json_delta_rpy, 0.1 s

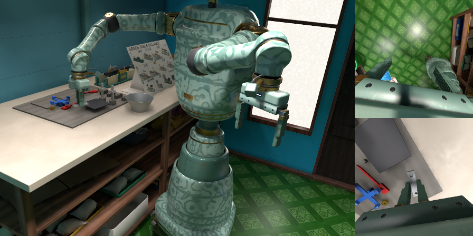R 514 -331 72, 1 -1 -100, -4 100 -1, 16. L 411 554 269, 0 0 -100, 0 -100 0, 110. Base. Camera 1044 972 603, -60 -70 -39, -77 63 7

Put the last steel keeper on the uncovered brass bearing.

{"right": {"position": {"x": -17.1, "y": -15.7, "z": 10.2}, "rotation": {"roll": 0.1, "pitch": -0.2, "yaw": 1.0}, "grip": 0.00}}
